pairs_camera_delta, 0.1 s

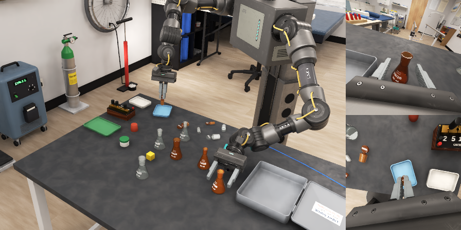R -50 -91 1617, -9 96 27, -97 -15 20, 5. L 162 225 1174, -49 63 -60, -87 -28 41, 66. Camera 831, 3 -86 -51

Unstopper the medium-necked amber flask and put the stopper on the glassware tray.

R: position x=+2 y=+20 z=+9 rotation rx=-0.1 ry=+0.0 rz=+0.0 grip=-5 | L: position x=+16 y=-28 z=+14
